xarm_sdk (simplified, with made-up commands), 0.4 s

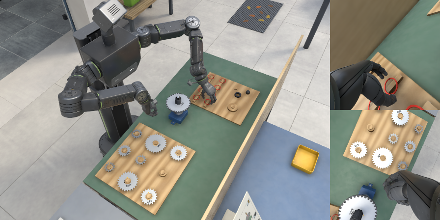R 425 -43 198, 14 81 -58, -10 -57 -82, 0, tips 20 61 89, 18 69 105, 2 66 107, -8 27 57, -17 28 51. L 511 285 38, 3 0 -100, -100 2 -3, 49, tips 13 -9 104, 20 -70 105, 5 -70 105, -8 -34 55, -18 -32 50. Base. Camera 1067 -626 1259, -45 44 -78, 74 67 -4
right.set_servo_cartesian([425.1, -42.8, 197.6, -125.1, 0.2, -9.9])
right.set_gripper_position(0)
right.move_thumb(19.5, 61.3, 88.6)
right.move_index(17.9, 68.7, 105.3)
right.move_middle(1.7, 66.0, 106.5)
right.move_ring(-8.0, 27.3, 56.7)
right.move_little(-16.8, 28.5, 51.5)
left.set_servo_cartesian([510.6, 284.9, 38.0, -178.4, 0.1, -91.0])
left.set_gripper_position(515)
left.move_thumb(12.9, -8.5, 104.1)
left.move_index(19.6, -70.2, 105.2)
left.move_middle(5.0, -69.6, 104.9)
left.move_ring(-8.3, -33.9, 55.4)
left.move_little(-18.1, -32.3, 50.4)
base.move(0.0, 0.0, 0.0)

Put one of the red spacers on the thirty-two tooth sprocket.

right.set_servo_cartesian([425.2, -42.9, 197.6, -125.1, 0.2, -9.9])
right.move_thumb(19.6, 61.5, 88.4)
right.move_index(17.9, 68.0, 105.1)
right.move_middle(1.7, 65.9, 106.6)
right.move_ring(-7.8, 27.0, 57.4)
right.move_little(-15.6, 28.4, 51.8)
left.set_servo_cartesian([510.9, 283.6, 25.3, -178.6, 0.2, -91.0])
left.set_gripper_position(516)
left.move_thumb(13.1, -8.4, 104.1)
left.move_index(19.6, -70.4, 105.2)
left.move_middle(5.0, -69.8, 104.9)
left.move_ring(-8.3, -33.9, 55.5)
left.move_little(-17.9, -32.3, 50.5)
